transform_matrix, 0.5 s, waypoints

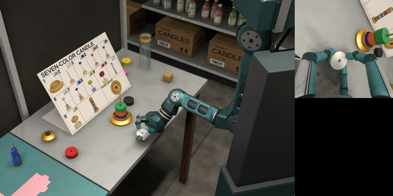R 312 303 31, 45 47 -76, 86 -45 22, 40, tips 0 -35 152, 12 7 146, -31 18 152. Base. Camera -740 526 1114, 74 -18 -64, -22 -98 1
matrix: 0.238 0.863 0.446 0.312 0.756 -0.453 0.473 0.303 0.610 0.225 -0.760 0.031; gripper: 0.040; thumb: 0.000 -0.035 0.152; index: 0.012 0.007 0.146; middle: -0.031 0.018 0.152
base: 0.000 0.000 0.000

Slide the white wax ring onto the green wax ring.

matrix: 0.238 0.863 0.445 0.312 0.756 -0.453 0.474 0.303 0.610 0.224 -0.760 0.062; gripper: 0.041; thumb: 0.000 -0.028 0.150; index: 0.022 0.012 0.149; middle: -0.023 0.014 0.149
